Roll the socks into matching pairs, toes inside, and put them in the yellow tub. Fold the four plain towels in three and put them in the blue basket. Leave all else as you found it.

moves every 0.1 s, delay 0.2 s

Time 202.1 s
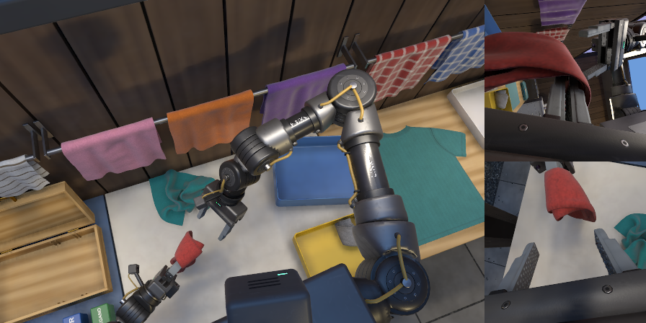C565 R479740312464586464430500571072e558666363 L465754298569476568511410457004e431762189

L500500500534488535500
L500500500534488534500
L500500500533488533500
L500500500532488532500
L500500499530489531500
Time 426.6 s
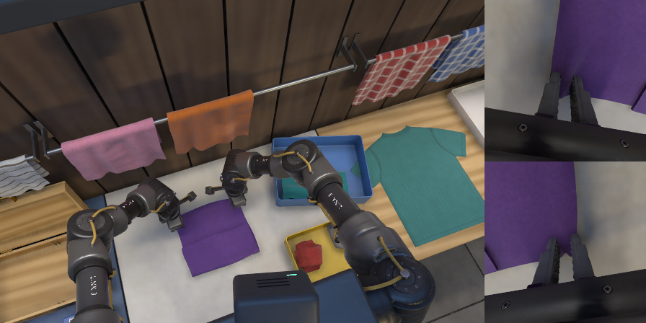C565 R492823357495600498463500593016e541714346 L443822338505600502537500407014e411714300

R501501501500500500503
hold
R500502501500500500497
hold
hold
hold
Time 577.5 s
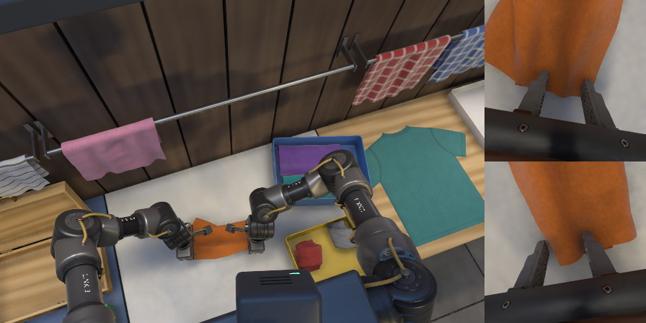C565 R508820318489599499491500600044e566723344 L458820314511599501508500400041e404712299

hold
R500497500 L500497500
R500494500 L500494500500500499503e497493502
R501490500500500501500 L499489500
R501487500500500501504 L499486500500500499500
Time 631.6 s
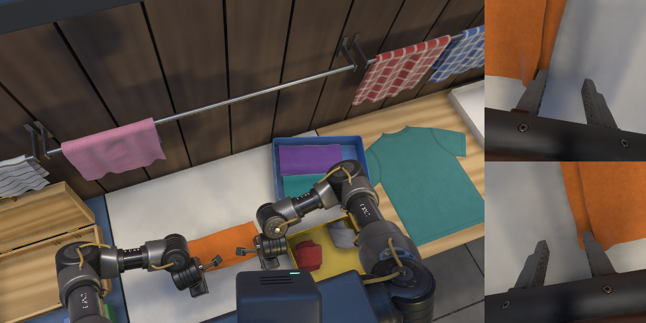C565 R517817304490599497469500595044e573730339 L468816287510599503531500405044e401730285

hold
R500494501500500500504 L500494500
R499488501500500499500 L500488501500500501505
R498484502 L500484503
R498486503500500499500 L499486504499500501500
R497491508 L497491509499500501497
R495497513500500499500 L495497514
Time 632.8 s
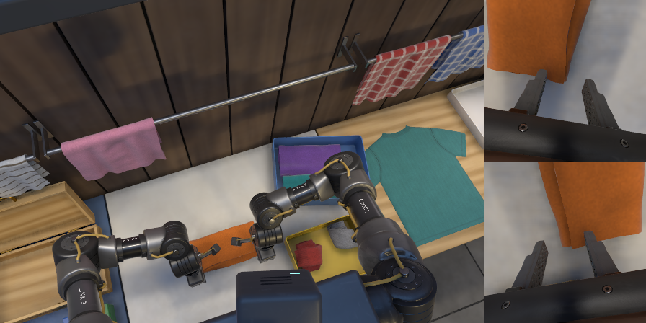C565 R513811311492600497469500595048e569724343 L465811295508600502531500405046e401724290

R495508513500500499500 L496508513500500501500
R496512509501500499500 L497512509500500501500
R498512507501500499500 L498512507500500501500
R499508504 L498508504
L499503502500500501500
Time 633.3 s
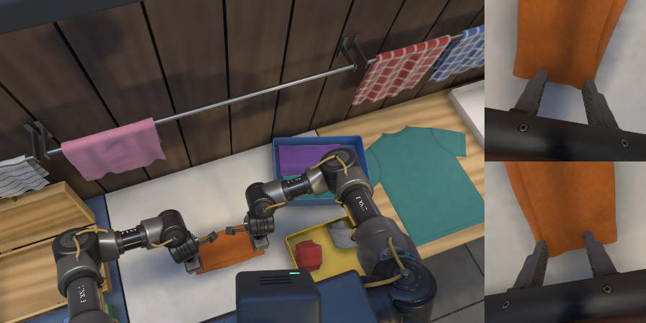C565 R510814319494600498469500595046e566723344 L462813304506600502531500405046e402723291

L500500500
hold
hold
hold
hold
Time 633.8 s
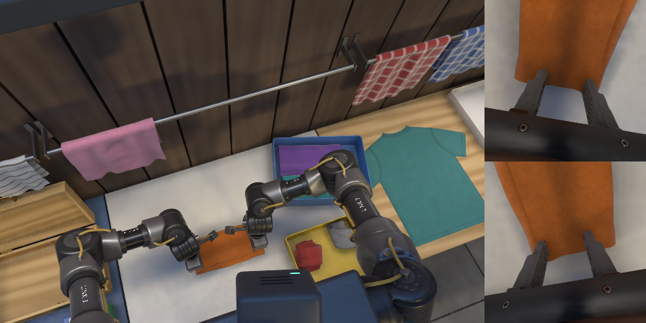C565 R510816320495600498469500595046e566723344 L462815305505600502531500405046e403724291

R501503499 L501503498
R502507497 L502507497
R503510495 L502510496
R502511495 L502511495
R502510495 L502510495
R502507496 L501508497e501502499
R501504498 L500504498
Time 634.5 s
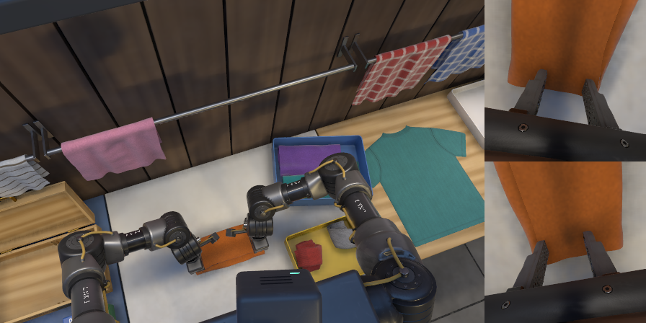C565 R510819319495600499469500595046e567726342 L463819303505600502531500405046e404726290

L500502499
hold
R501501499500500499497 L500502499500500500496
hold
hold
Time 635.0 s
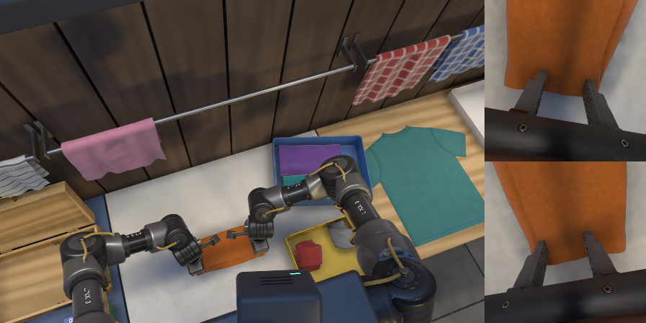C565 R511821318495600499469500595046e567727341 L463821303505600502531500405046e404727290

hold
R500501500500500500492 L499502500500500500492
hold
hold
hold
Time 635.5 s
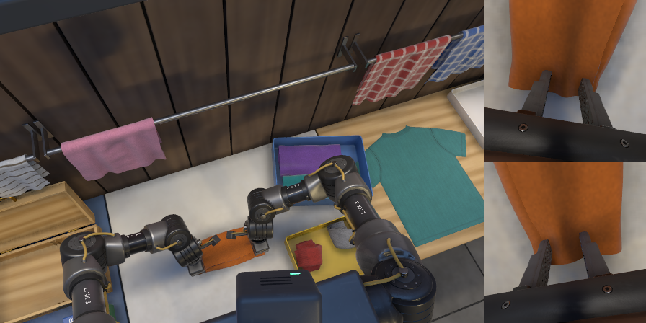C565 R511821318495600499469500595035e566727341 L463821303505600502531500405035e404727290

R500501500500500500490 L499501500500500500490
R500501500500500500490 L499501500500500500490
R500501500500500500490 L499501500500500500490
R500501500500500500490 L500501500500500500490
R500502501500500500491 L500502500500500500491
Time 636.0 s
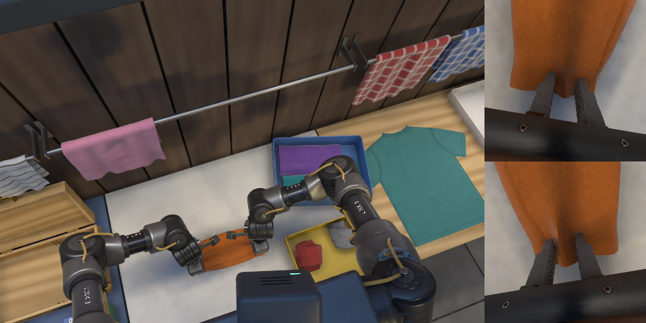C565 R511821318495600499469500595017e566727341 L463821302505600502531500405018e404727290

hold
hold
R500501500
R500501500500500500494 L499502500500500501494
hold
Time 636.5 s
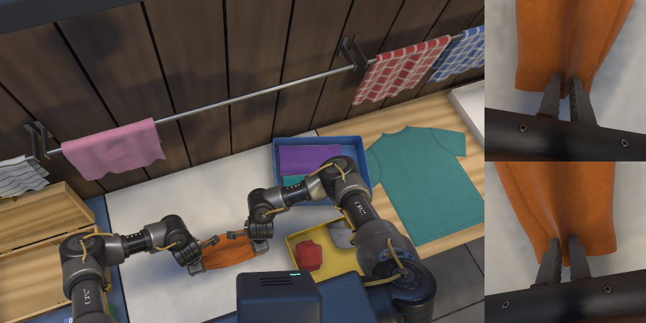C565 R511821318495600499469499595011e567727341 L463820302506600502531500405013e404727290

R500501501499500500495 L499503500500500500494
R500501501499500500495 L499503500500500500494
R500501501500500500500 L499503500500500500495
hold
hold
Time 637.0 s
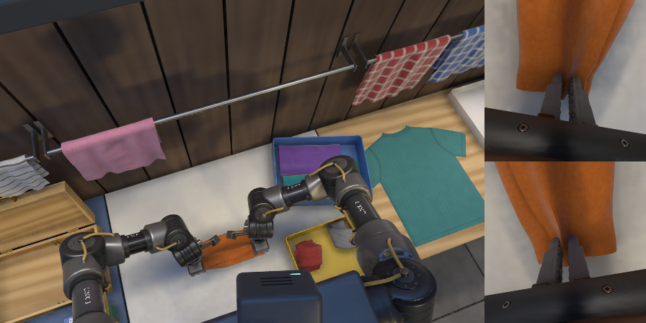C565 R511821318495600498469500595009e567727341 L463820302505600502530501405011e404727290

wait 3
R500497500 L499498500
R500492501501500501500 L499494500501499500500
R500487501 L499489501
R500484501502500501500 L500485500502500500500
R500485500502500501500 L500484500502500500500
R501488499 L500487499502500500500
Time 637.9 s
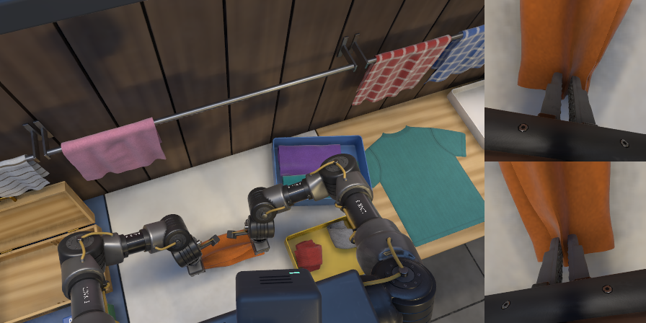C565 R511818318494600499469499595009e567726342 L463818303505600503531501405010e403726290

R500493500501500501500
L500497500
R500500500
hold
hold
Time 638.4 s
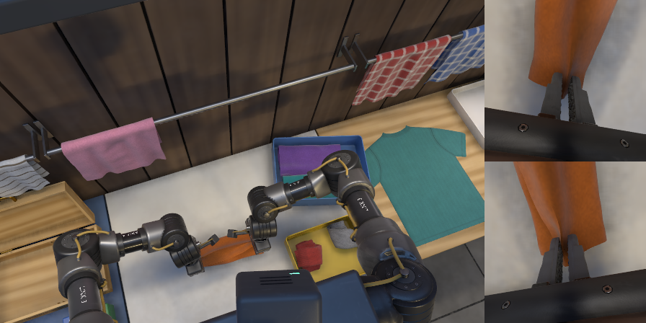C565 R511813318492600501470496595009e568724344 L463813303505600505531504405010e402724291

hold
R500494500 L500494500
R500487500 L500488500501500499500
R500479500501499501500e498486508 L499480500
R500475500e495478512 L499475499e497479512
R501473500e492472515 L499472500501500500500e499471519
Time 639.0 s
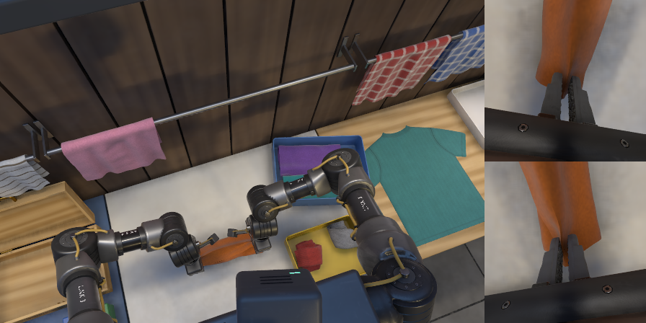C565 R511810318492600501470496595009e568723344 L463810303506600506531504405010e401722291

R501473500500500501500e490469515 L500473500e500468520
R501477500e490471513 L500478500e501472517
R500482500e493478509 L500482500500500500500e501478513
R500490500 L500490499
hold
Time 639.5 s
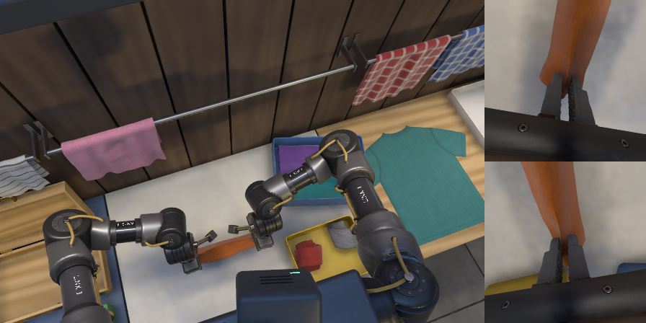C565 R511797318490599502469495595009e564710351 L463797303507600507531505405010e401710299

hold
hold
hold
hold
hold
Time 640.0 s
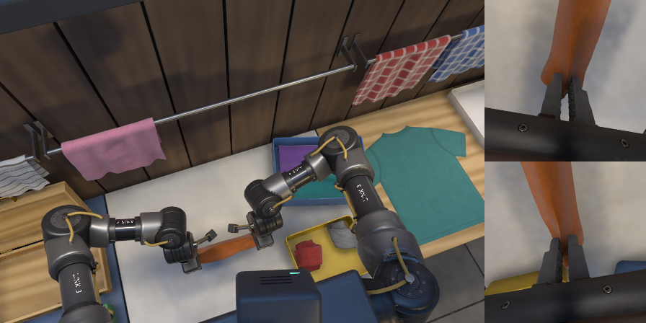C565 R511795318490600502469495595009e563707352 L463796302507600507531505405010e401707300

hold
hold
R501500500
hold
hold
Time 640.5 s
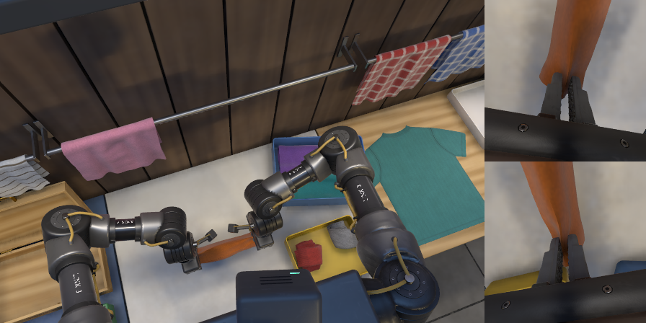C565 R511796318490600502469495595009e563707352 L463796302507600507531505405010e401707300

hold
R500505500501500500500 L499504500501500500500
R500510500502500501500 L499510500502500501500
R500516499503500501500 L500516499503500501500
R501519499504500501500 L501519499503500501500
R501520499 L500519499503500501500
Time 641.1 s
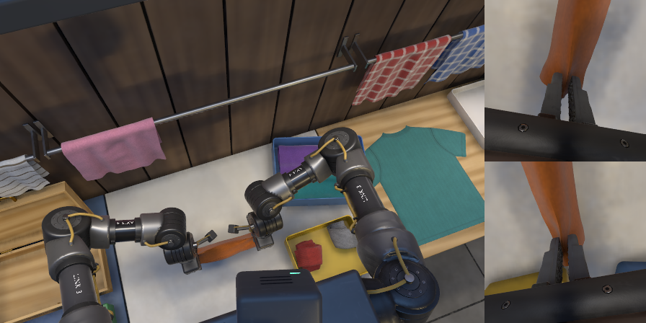C565 R511798318490599503469494595009e564710351 L463798303506599509531507405010e401710299

R501518498502500501500 L500518498
R501515496502500500500 L501516495
R502513493 L503514493501500501500
R502511492501500499500 L503511492
R502510493500500499500 L503510493500500501500
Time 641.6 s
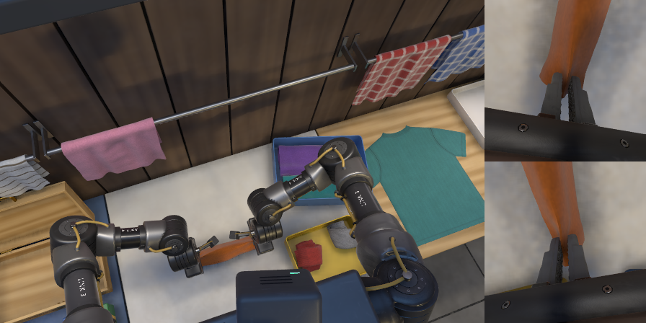C565 R512807317489599507469490595009e565716348 L463807302505599512531510405010e402716296

R499509499497500498500 L501509500496500500500
R497508507493500498500 L498508507493500498500
R496507512491500497500 L496507512491500497500
R497507512491500497500 L496507512491500497500
R498507505 L498507506
